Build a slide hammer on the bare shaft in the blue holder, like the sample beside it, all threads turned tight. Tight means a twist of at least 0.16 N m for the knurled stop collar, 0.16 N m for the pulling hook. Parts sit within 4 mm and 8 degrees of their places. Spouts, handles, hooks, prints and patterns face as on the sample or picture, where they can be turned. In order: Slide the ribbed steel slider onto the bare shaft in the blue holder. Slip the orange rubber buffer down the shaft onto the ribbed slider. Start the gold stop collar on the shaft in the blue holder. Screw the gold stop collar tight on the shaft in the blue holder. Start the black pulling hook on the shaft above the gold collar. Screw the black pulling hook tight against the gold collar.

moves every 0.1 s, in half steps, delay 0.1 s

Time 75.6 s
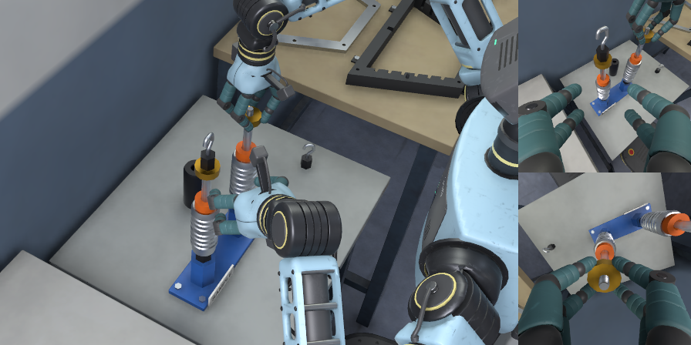C548 R516713476500600501423500436018t519483630i519517630m481517630r481482630e586647506 L513701418469564570591500541054t519535631i519465631m481465631r481535631e546708318

R503498500500488500500t500496500i500504500m500504500r500496500
R503498500499488501500m500503500
R503500500499466501500m500502500
R501500501500430500500t500498500i500503500m500502500r500499500
R503500503501398499500t500498500m500502500r500498500
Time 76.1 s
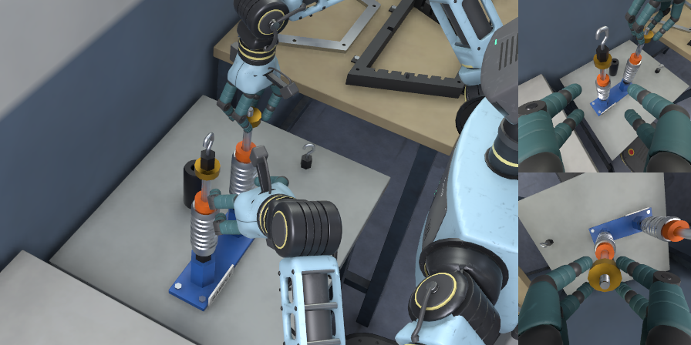C548 R516713476499600500431500428027t519478630i519522630m481522630r481477630e586648507 L513701418469564570591500541054t519535631i519465631m481465631r481535631e546708318

R501500501501380499500t500498501
R504500501500374500500t500498501i500502501m500502501r500498501
R503498500500372500500e488524524
R504498501500370500500
R501498501500370500500m500501500
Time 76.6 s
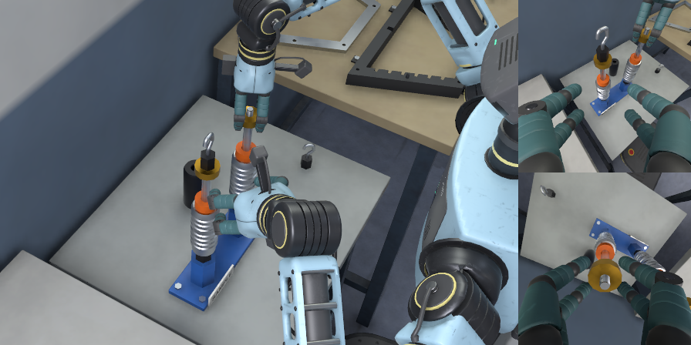C548 R516713476499600500508500400034t519475631i519525631m481525631r481475631e584653513 L513701418469564570591500541054t519535631i519465631m481465631r481535631e546708318

R501500501500370500500
R501500501500372500500
R503500503501372499500
R504500501501372499500e488522513
R503500500500372500500
